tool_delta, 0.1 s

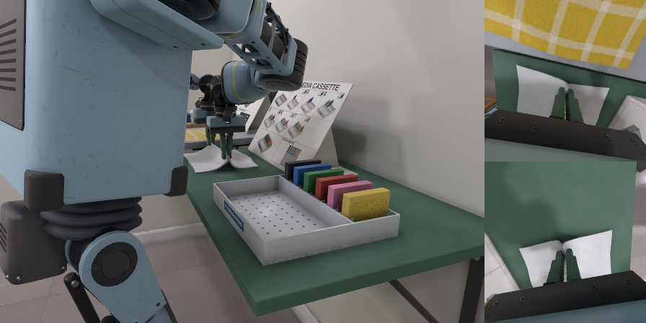R -52 260 1025, -1 100 0, -94 -1 -33, 6. L -118 261 1226, 1 100 0, 94 -1 33, 4. Base. Camera 308, 0 27 96, 100 1 0

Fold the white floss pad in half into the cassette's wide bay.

R501501452500500500501 L500500452501500500496 B500500500
